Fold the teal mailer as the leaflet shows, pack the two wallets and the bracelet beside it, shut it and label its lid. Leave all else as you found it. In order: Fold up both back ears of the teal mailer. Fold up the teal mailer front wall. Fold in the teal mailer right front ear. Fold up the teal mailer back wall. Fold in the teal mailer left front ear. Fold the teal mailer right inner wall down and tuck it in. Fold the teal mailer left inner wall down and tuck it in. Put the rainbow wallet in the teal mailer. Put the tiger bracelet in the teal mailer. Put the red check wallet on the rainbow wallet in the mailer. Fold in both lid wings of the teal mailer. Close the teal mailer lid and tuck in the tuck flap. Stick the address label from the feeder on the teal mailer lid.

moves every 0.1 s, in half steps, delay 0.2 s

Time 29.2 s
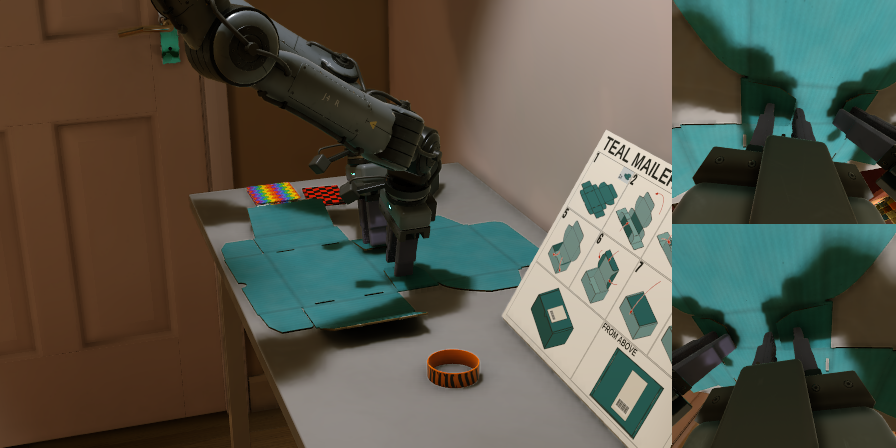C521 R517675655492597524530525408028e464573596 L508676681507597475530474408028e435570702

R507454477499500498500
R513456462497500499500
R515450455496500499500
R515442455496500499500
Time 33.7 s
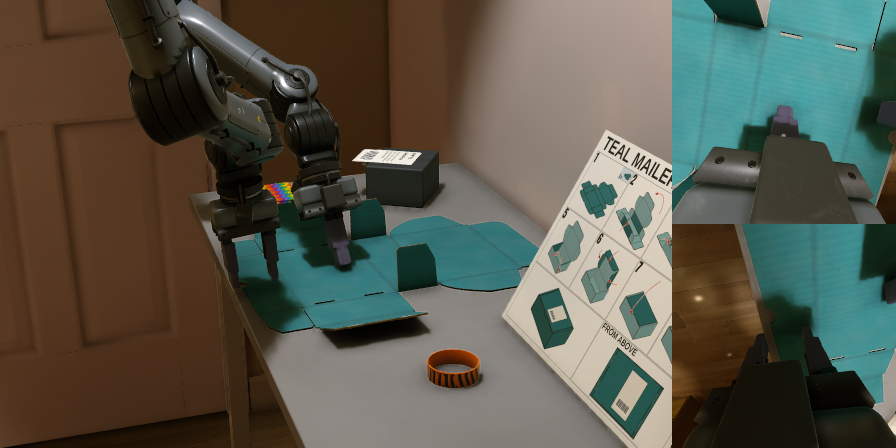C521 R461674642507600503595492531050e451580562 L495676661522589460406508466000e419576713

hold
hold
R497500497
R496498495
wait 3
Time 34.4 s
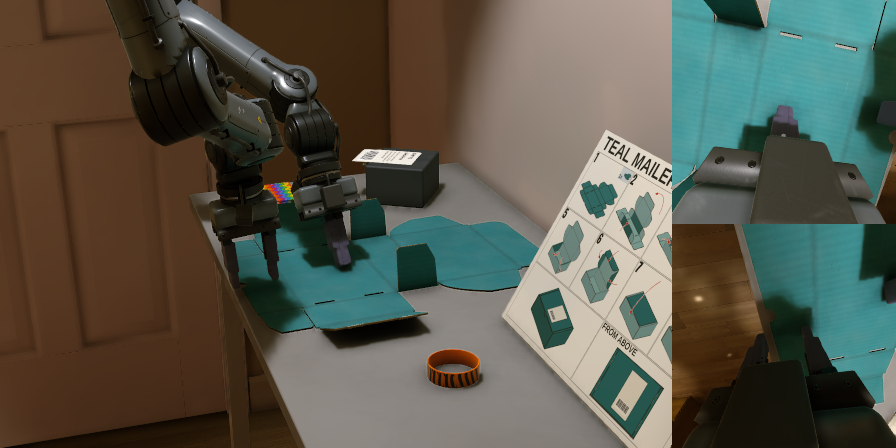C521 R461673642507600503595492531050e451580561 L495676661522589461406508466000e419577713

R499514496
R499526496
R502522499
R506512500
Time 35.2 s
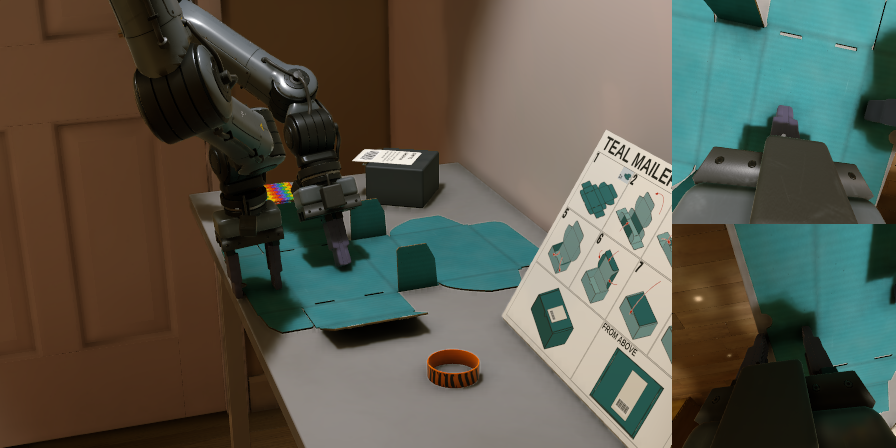C521 R462678642507600503595493531051e452580564 L495676661522589461406508466000e419577713

R518492503
R518484503
R518476503
R520472504
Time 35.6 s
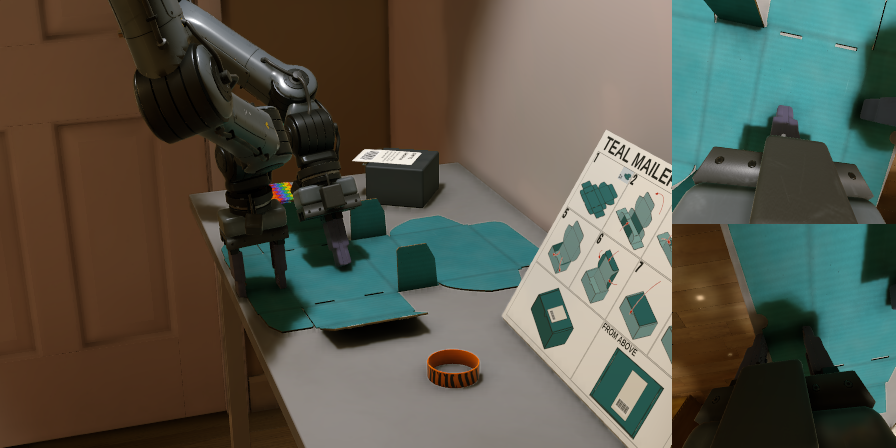C521 R464677643506600502595494532052e452580565 L495676661523589461407508466000e419577713

R526468504
R526468504
R510488499
R493512490
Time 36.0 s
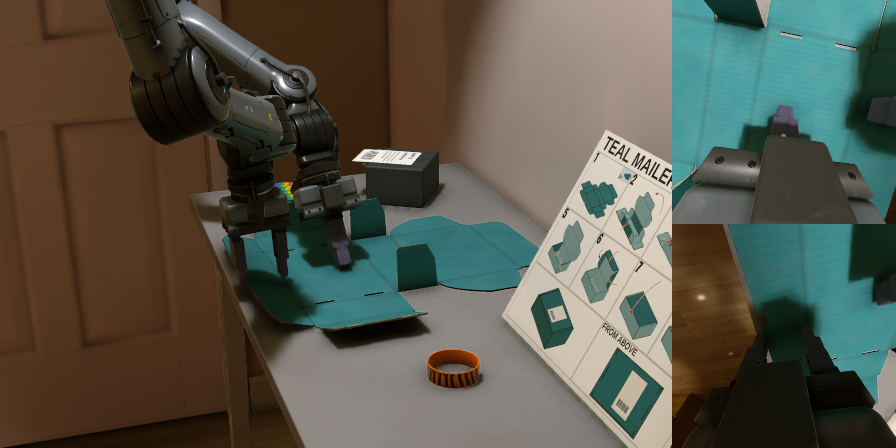C521 R465671643505600502595494532053e451581564 L495676661523589461407509466000e419577713

R491530484
R495536483
R505526490
R515508500
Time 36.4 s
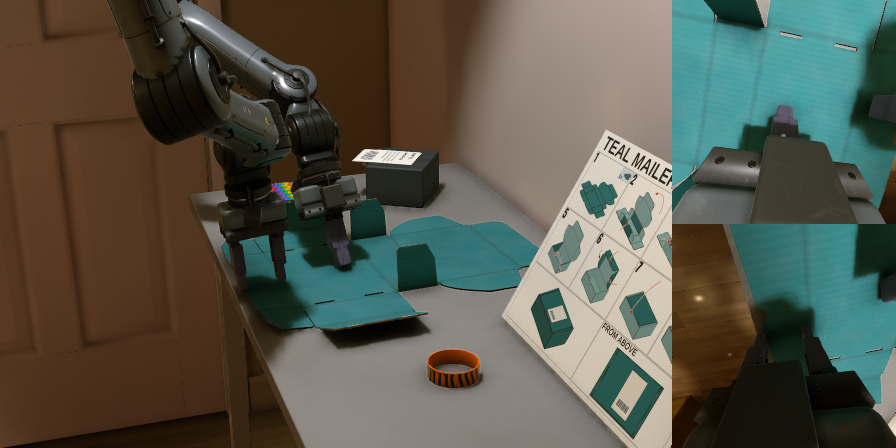C521 R464676641507600503595492531050e452580562 L495676661522589461406508466000e419577713

R515492502
R513482500
R508476500
R511472501
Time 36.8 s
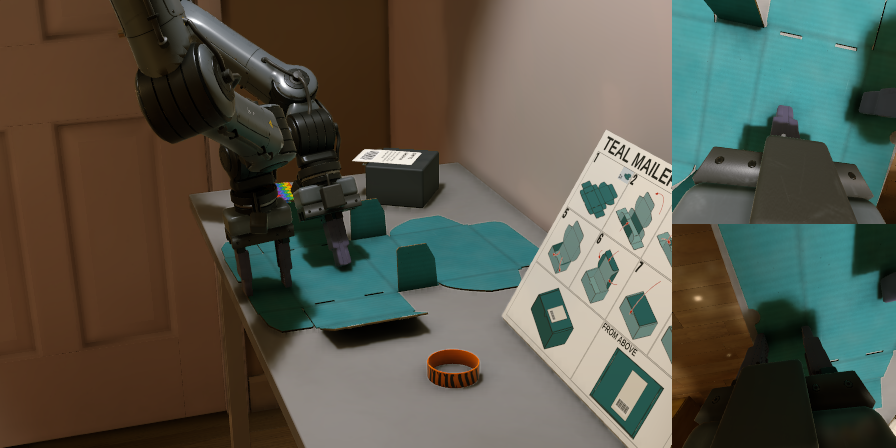C521 R467675641507600503595492531050e453580563 L495676661522589461406508466000e419577713

R516470503
R520472504500500500490
R523472505
R526474502
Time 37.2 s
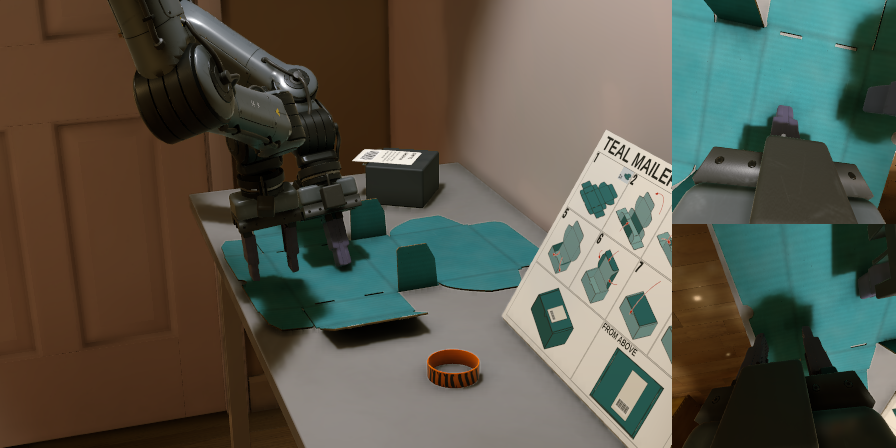C521 R470669643507600503595492531050e453580563 L495676661522589461406508466000e419577713

R532480494e512496505
R538488488
R543494484
R541498485
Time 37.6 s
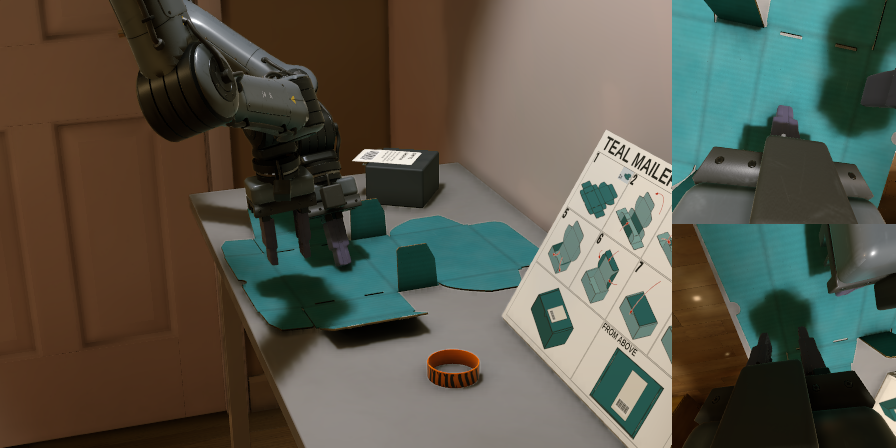C521 R478665642508600503595492531040e455579563 L495676661522589461406508466000e419577713

R541502489
R539508496
R532514502
R529518506
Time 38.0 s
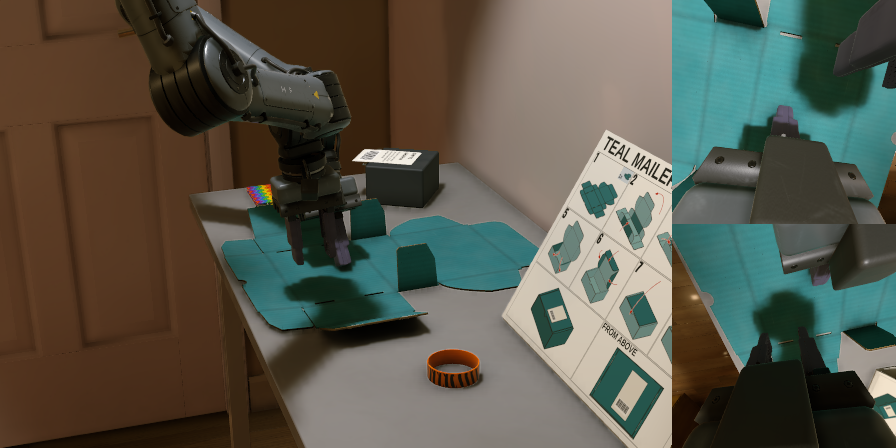C521 R487665641507600503595492531040e458578565 L495676661522589461406508466000e419577713

R521522506
R518520505
R511516501
hold
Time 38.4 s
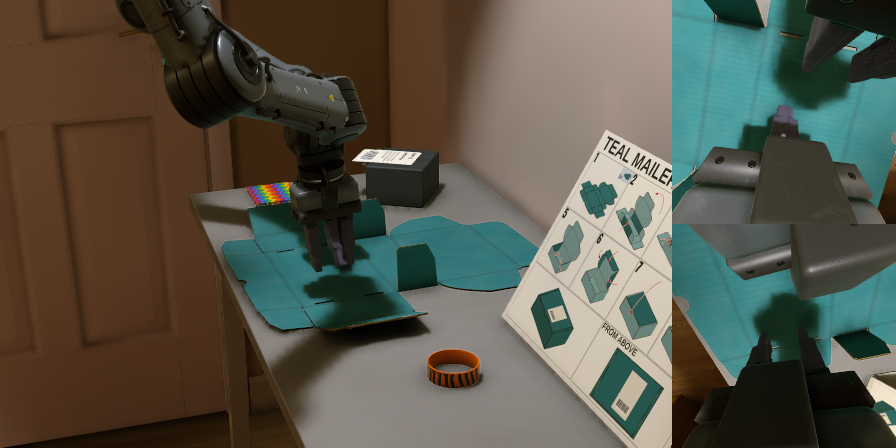C521 R492669642507600503595492531040e462577569 L495676661522589461406508466000e419577713

R490492495
R476478491
R462474485
R450476480500500500520
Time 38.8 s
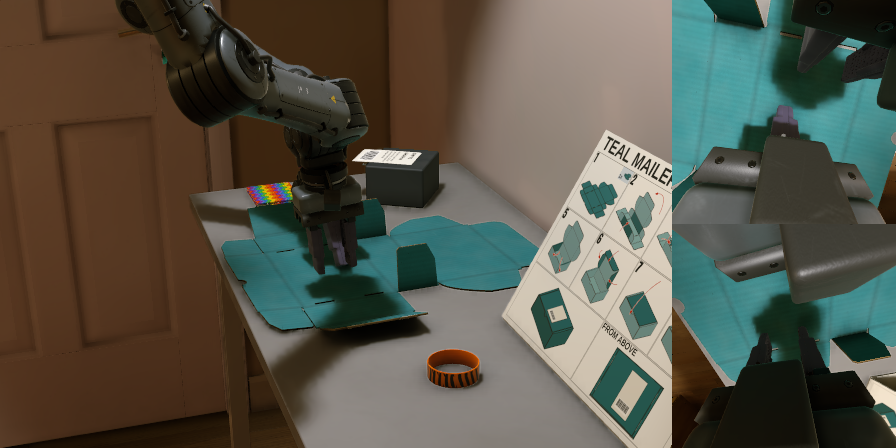C521 R491668642507600503595492531040e461577567 L495676661522589461406508466000e419577713

R448482481
R457484482500500500540
R470472484498500501540
R482462476498500501540
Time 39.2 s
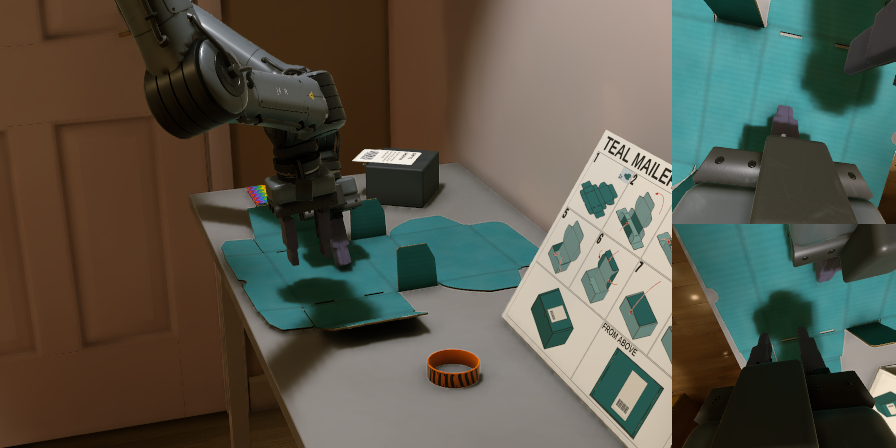C521 R481663639508600504595492531054e455579560 L495676661522589461406508466000e419577713

R476470457499500503500
R464486432497500505500
R453498416498500507500
R449504411498500507500
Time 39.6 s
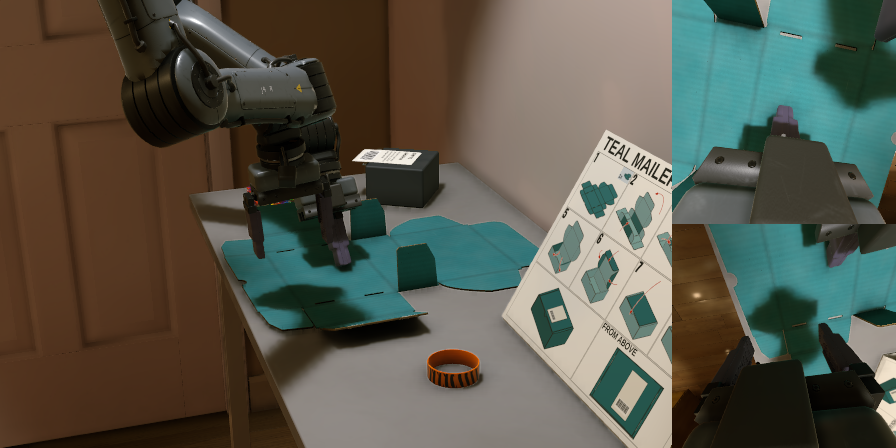C521 R475657630506600502595493531094e449579553 L495676661522589461406508466000e419577713

R449510411497500505500
R453516418497500505500
R465526434499500504500
R475536453499500504500
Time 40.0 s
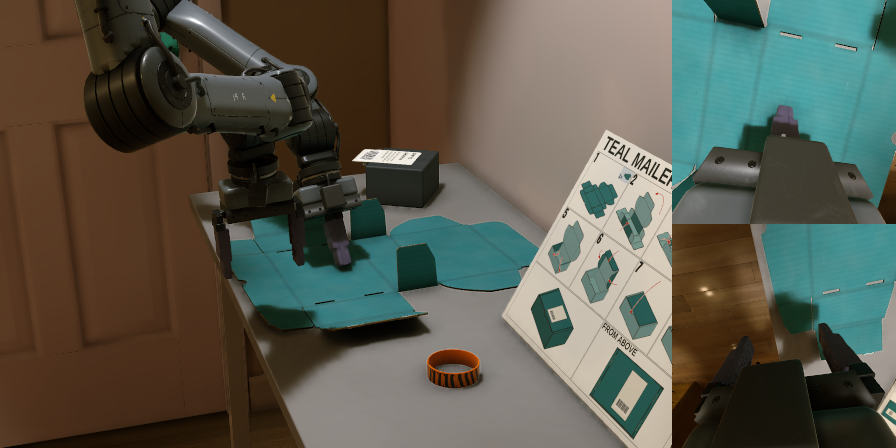C521 R465659611502600501595498531094e443574536 L495676661522589461406508466000e419577713

R488542474
R498542492
R501526497
hold
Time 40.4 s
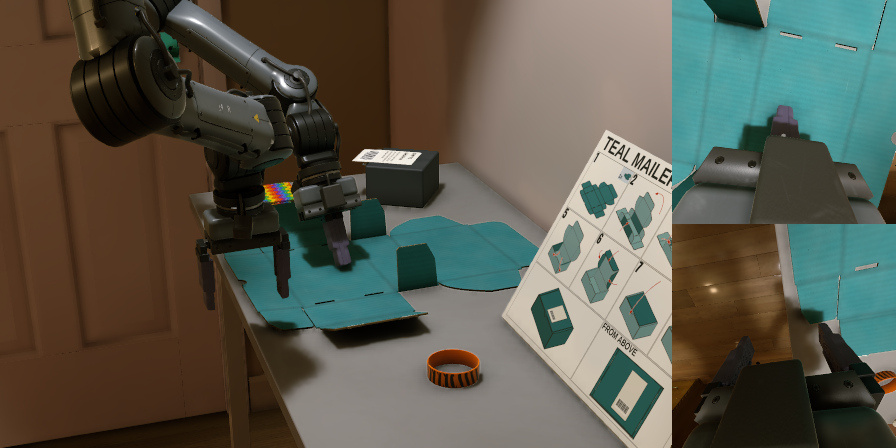C521 R462667605500600500595500531094e443571532 L495676661522589461406508466000e419577713

R499500498
hold
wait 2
R499502530503500495460
R498504566503500489460
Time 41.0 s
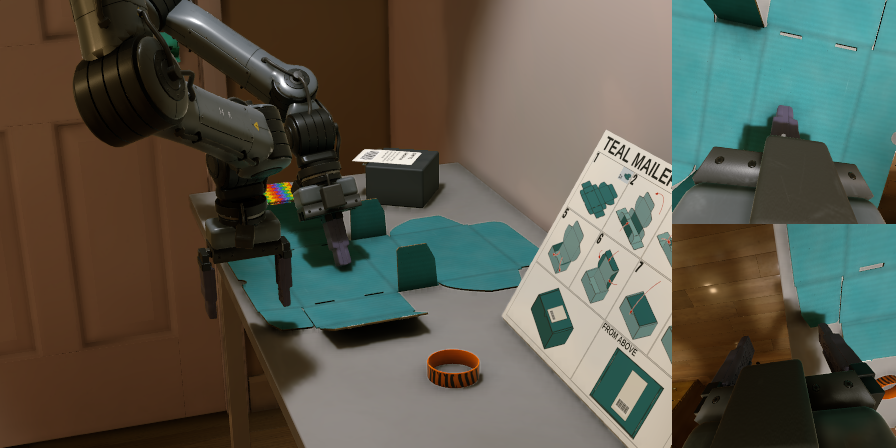C521 R462668605500600501595500531094e444571532 L495676661522589461406508466000e419577713

R498506593503500484460
R499508603505500484460
R499514599505500484473
R499520584505500488500
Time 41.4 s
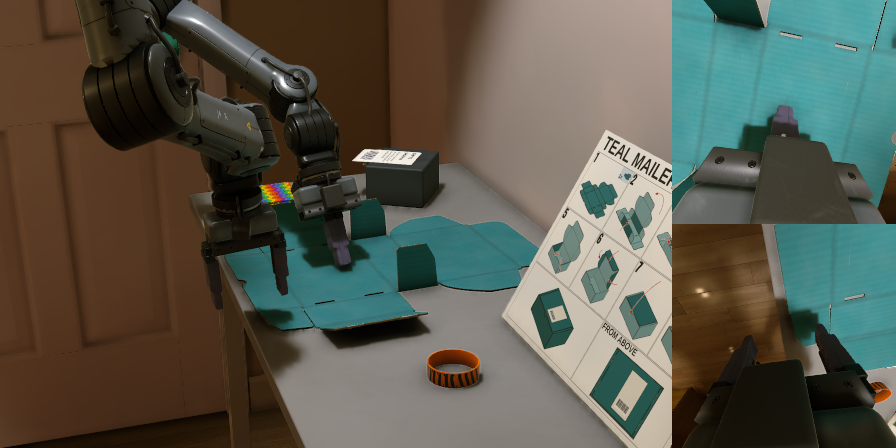C521 R462669621509600503595491531070e446576543 L495676661522589461406508466000e419577713

R498526561502500493500
R498526540
R497516518
R499506503
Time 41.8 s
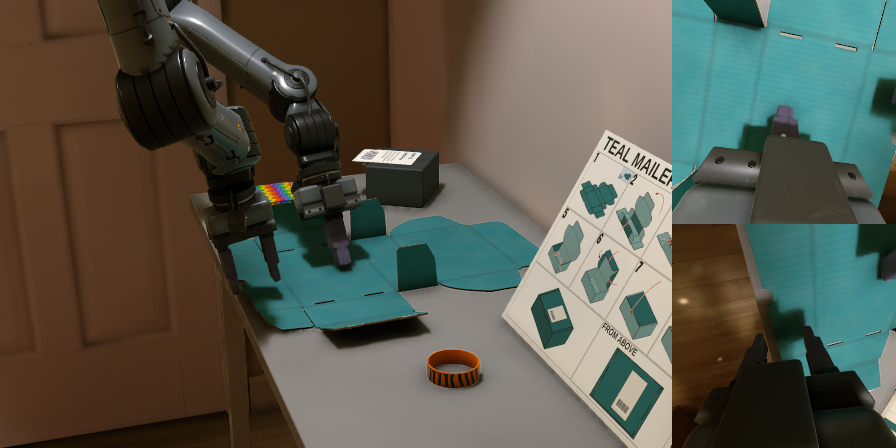C521 R462674638516599506594483531050e450579556 L495676661522589460406508466000e419577713

hold
R499500496
hold
hold
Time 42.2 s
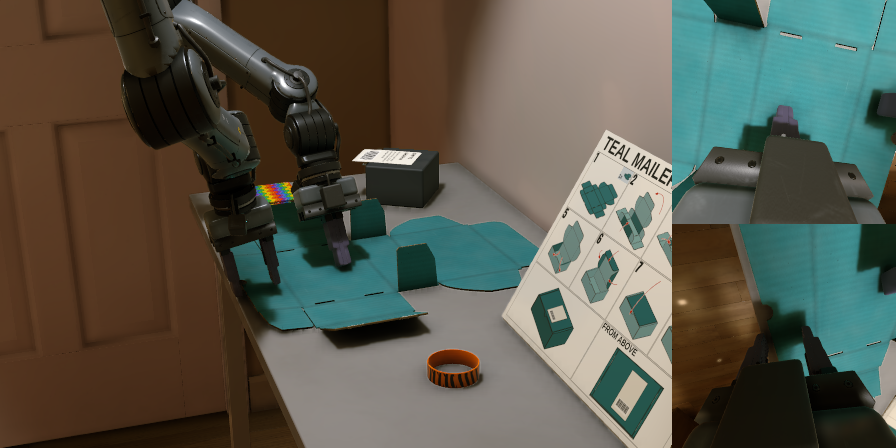C521 R462675640516598506594483531050e450580556 L495676661522589461406508466000e419577713

hold
hold
hold
R497502497
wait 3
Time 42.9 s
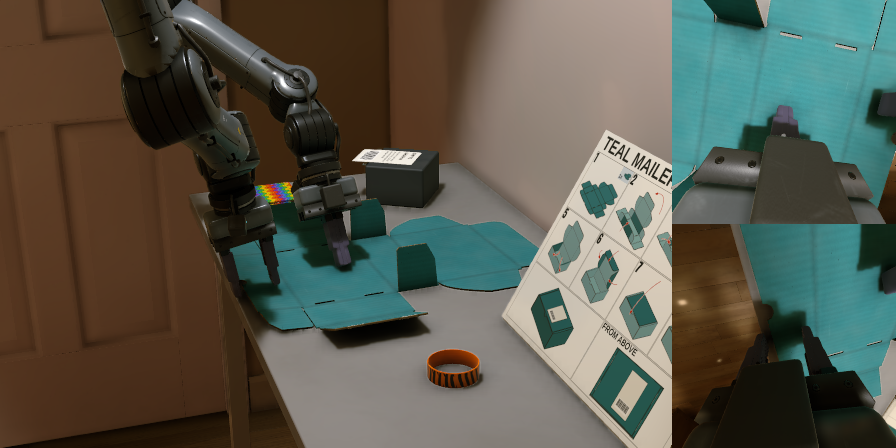C521 R462675639516599506594483531050e450580556 L495676661522589461406508466000e419577713

R503508501
R507512502
R511508501
R513502500
R511500503
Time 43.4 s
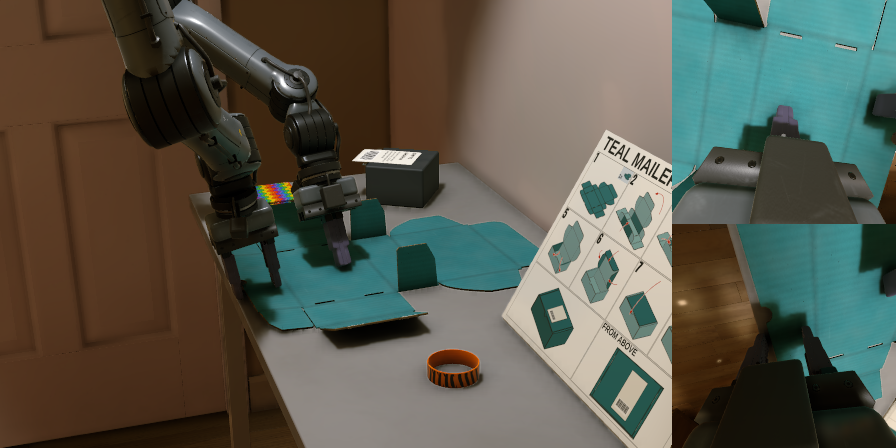C521 R463677640516599506594483531050e450580558 L495676661522589461406508466000e419577713

R511500501
R513494502
R513486502501502497500
R516478503
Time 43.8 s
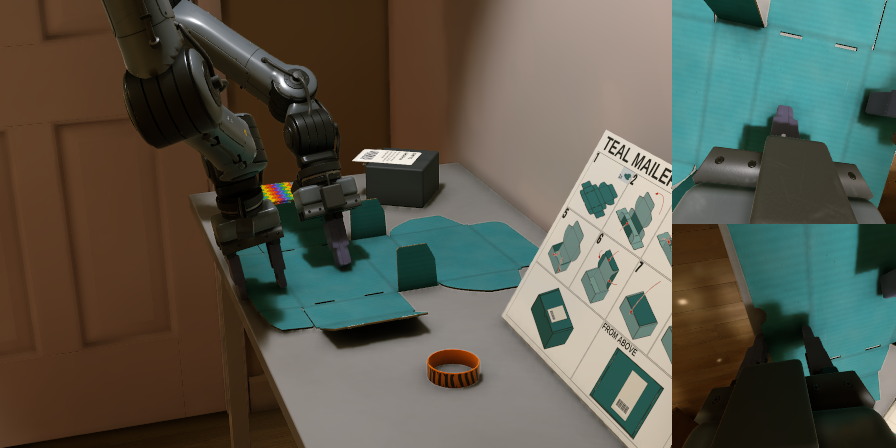C521 R464677640515599505594484531052e450580559 L495676661522589461406508466000e419577713

R520476504
R525474505
R527474506500502500500
R532476509499502503500
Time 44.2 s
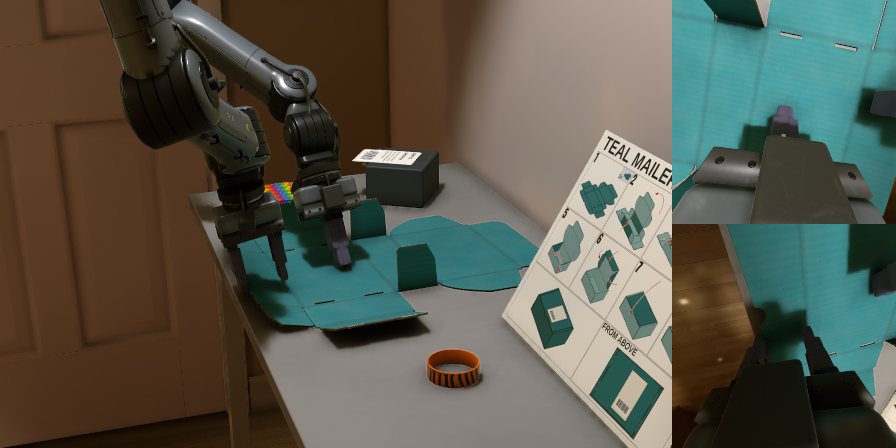C521 R465673641515599505594484531052e449580557 L495676661523589461407508466000e419577713

R534482508499502504500
R530490507500502500507
R525496507
hold
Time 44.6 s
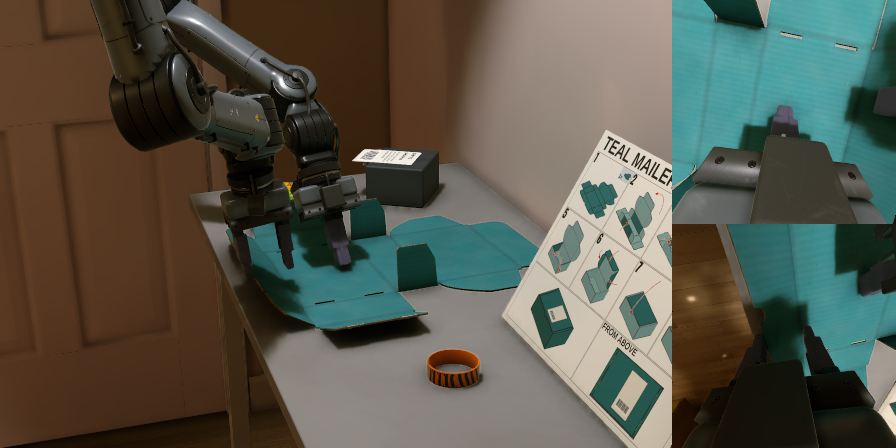C521 R467669641509600503594491531054e445582560 L495676661523589461407509466000e419577713

hold
hold
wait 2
R534490508501502497490
R547480510501502502500
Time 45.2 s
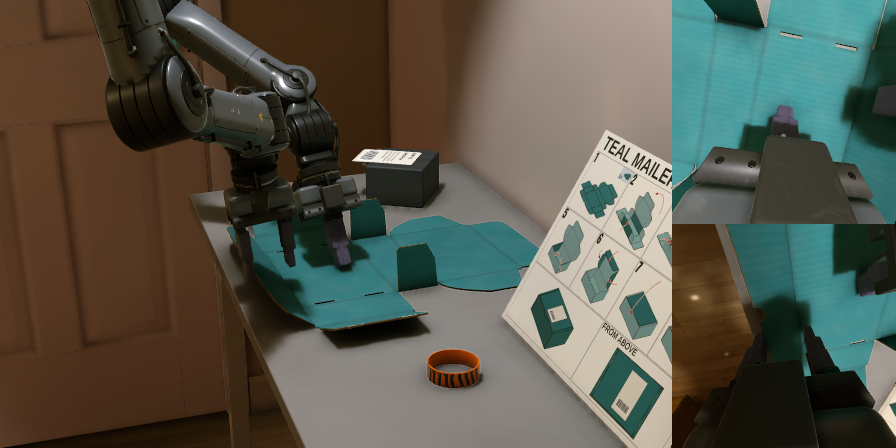C521 R468669641509600503594491532054e445582560 L495676661523589461407509465000e419577714

R558480505502502499500e515498514
R563490495
R558496484501500496489
R551498482
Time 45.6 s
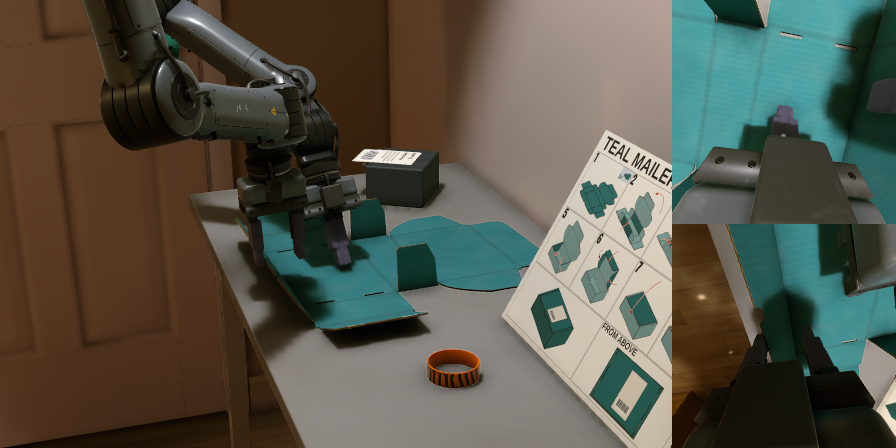C521 R475665643506600503595493531046e446582564 L495676661523589461407508465000e419577713

R548502487
R548508491
R543514497
R536518501
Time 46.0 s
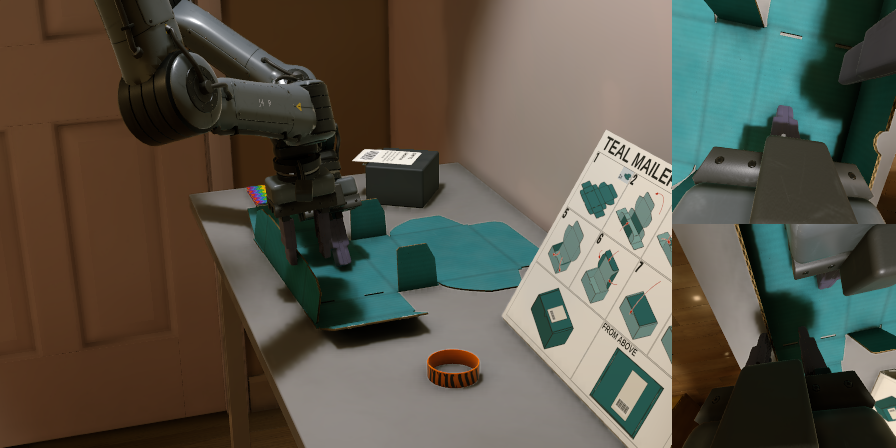C521 R485665641507600503595493531041e450581565 L495676661522589460407508465000e419577713

R530520501
R523520501
R516516499
R514514498
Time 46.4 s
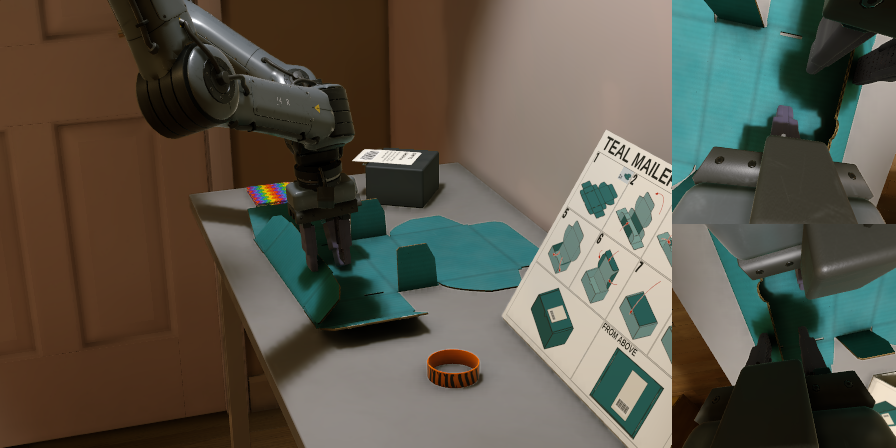C521 R491669642506600503595493531042e454580569 L495676661522589461407508465000e419576713

R505502494 L489526497
R489486491
R470476484
R454476481499500496519
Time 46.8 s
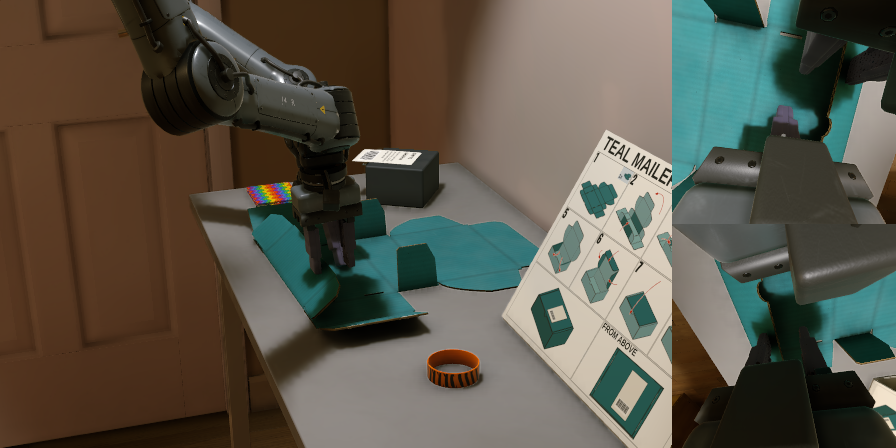C521 R491669642506600503595494531041e453580568 L495676661523589460407508465000e419577713

R450482480499500498500
R454484481500500500540
R471472482500500500540
R480462477500500500540
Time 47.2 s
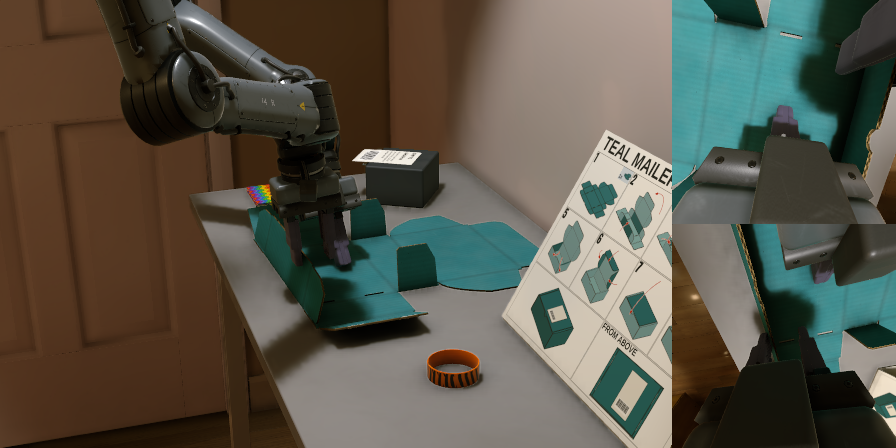C521 R482664639507600503595492531043e446582561 L495676661522589460407508465000e419577713

R474470456499500503529
R462486432497500505500
R453498416497500505500
R449504411498500507500
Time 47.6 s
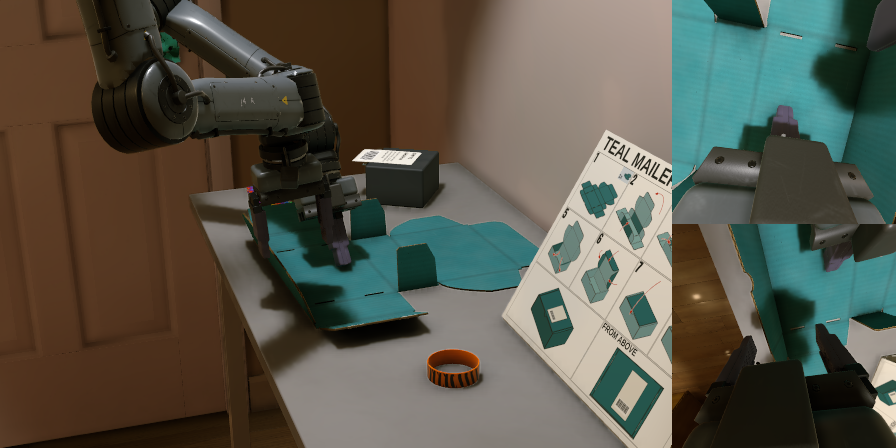C521 R476657632506600503595493531094e438582555 L495676661522589460406508466000e419577713

R449510411498500507500
R453516418497500505500
R463526434497500505500
R475538453
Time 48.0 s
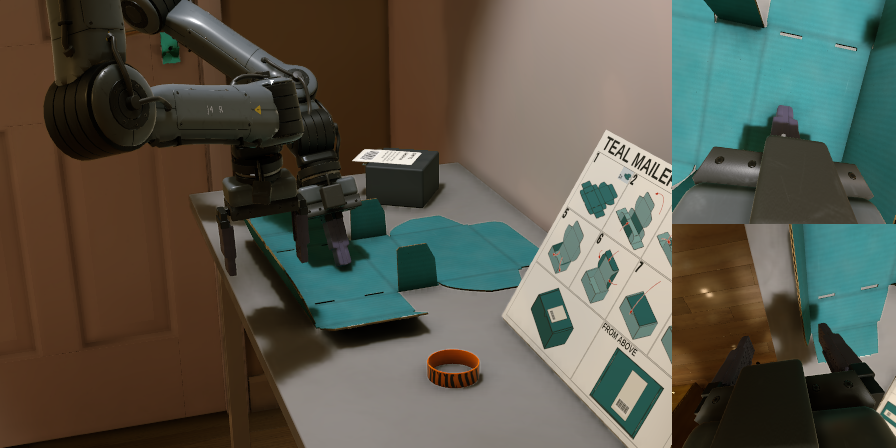C521 R466658613502600501595497531094e431577538 L495676661522589460406508466000e419577714

R488544474
R497542490
R500526500
hold
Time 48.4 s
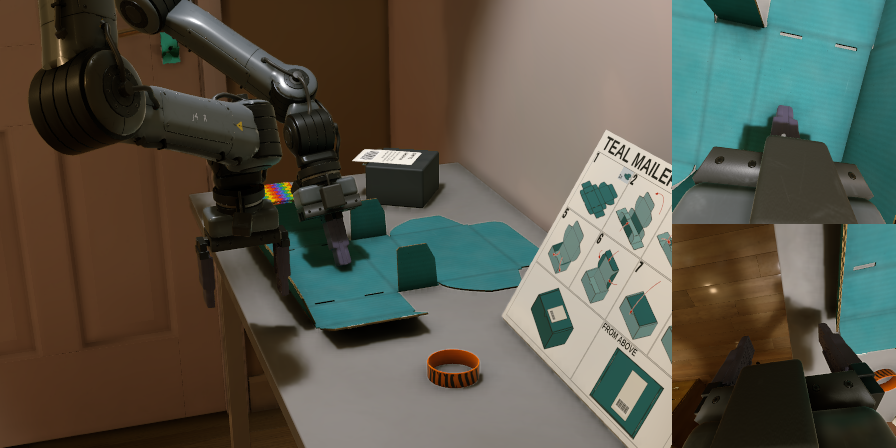C521 R462666605501600500595499531094e433574533 L495676661522589460406508466000e419577713

hold
hold
hold
R530500509500498500500
R562500523
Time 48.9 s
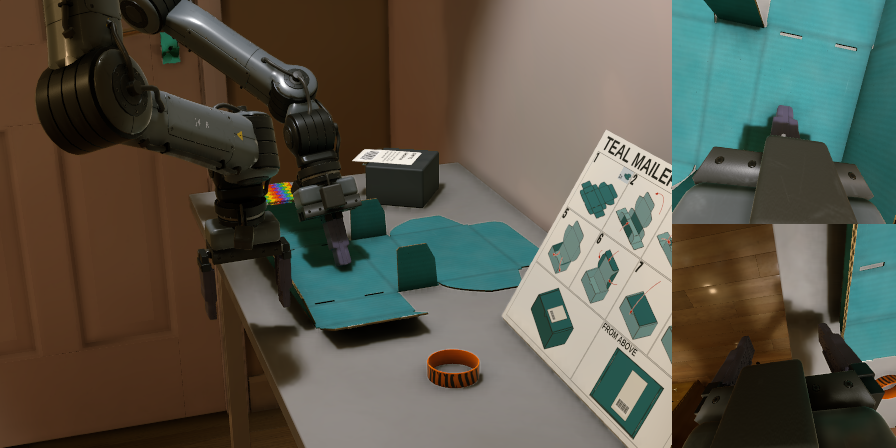C521 R462668605501600501595499531094e434574533 L495676661522589460406508466000e419577713

R563498533
R540500536
R523502541
R514500544
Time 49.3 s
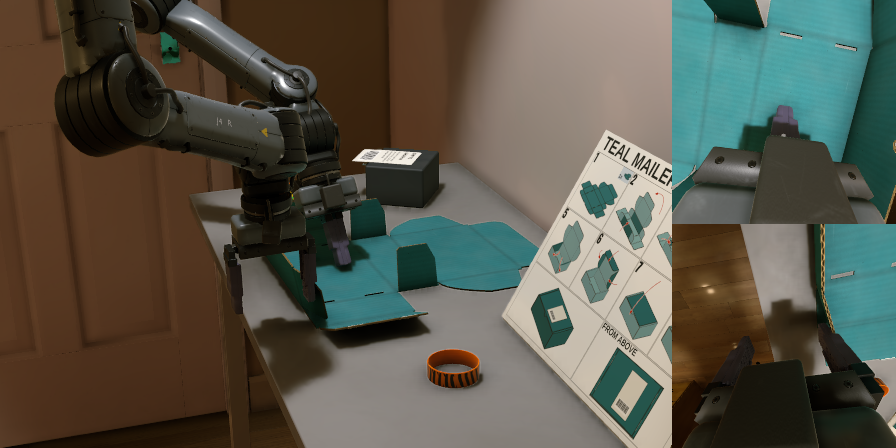C521 R473668610501600501595499531093e438578542 L495676661522589460406508466000e419577713

R508500546
R504500547
R493500544
R482500537500500500460
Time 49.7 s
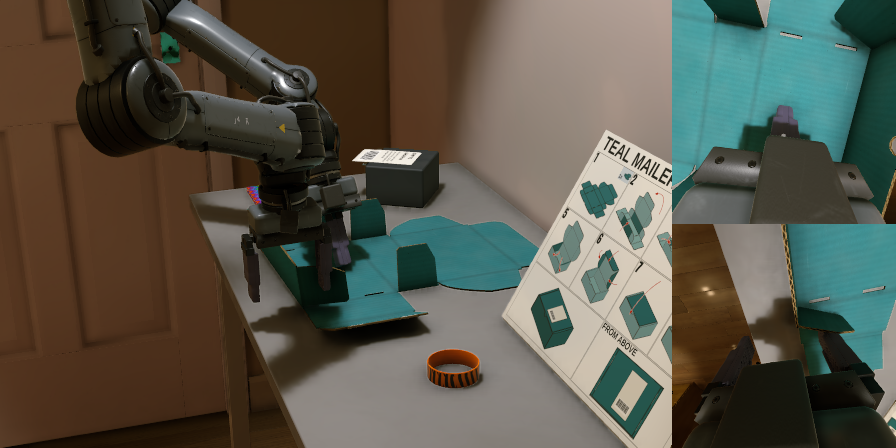C521 R476668620500600501595499531093e441581551 L495676661522589460406508466000e419577713

R481500527500500500460
R490500520500500500460
R493500517
R495502516500498500460
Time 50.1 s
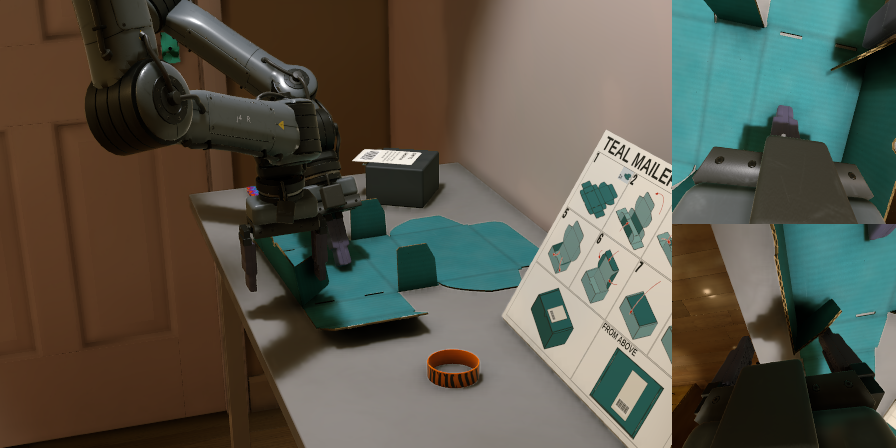C521 R474668628501600500595499531094e441582556 L495676661522589460406508466000e419577713

R497502511500500500460
R499500504501500502460
R499500503501500502462
R501502502
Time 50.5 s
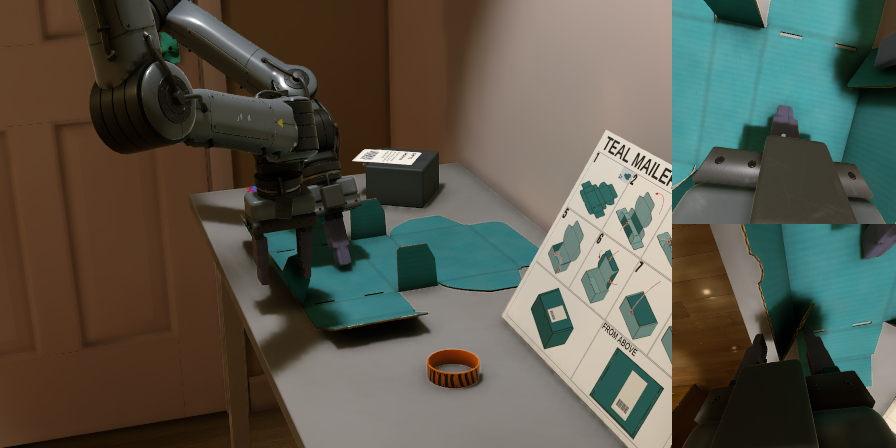C521 R474668631501600500595499531053e441582558 L495676661522589460406508466000e419577713

R503502503
R503502503
hold
hold
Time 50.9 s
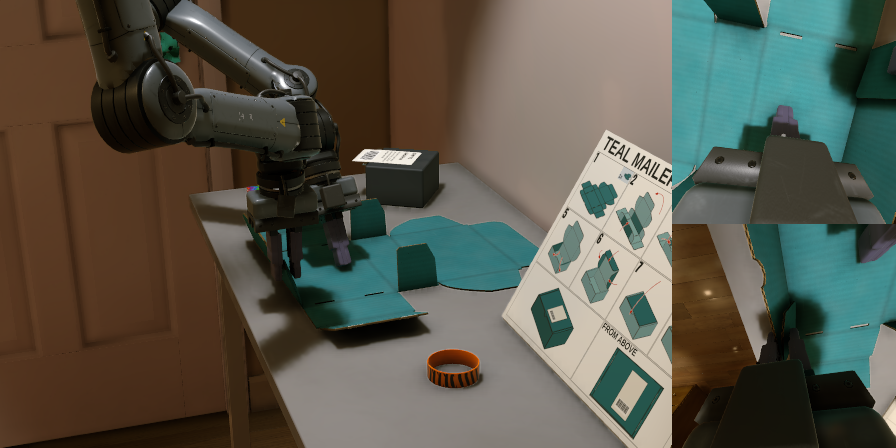C521 R474668632500600501595500531017e442582559 L495676661522589460406508466000e419577714

hold
R496502499500500500534
R497498499
R499494496
R500490494
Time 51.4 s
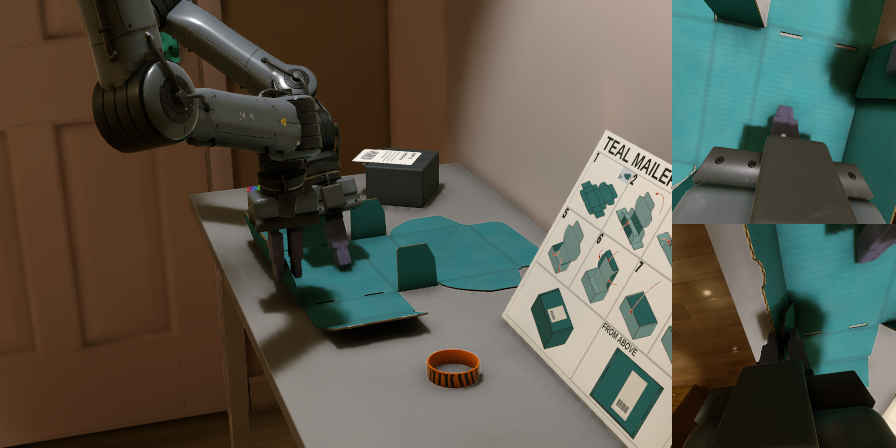C521 R475668632501600500595499531016e442582559 L495676661522589460406508466000e419577713

R500488492
R498474492
R498456494
R501448496
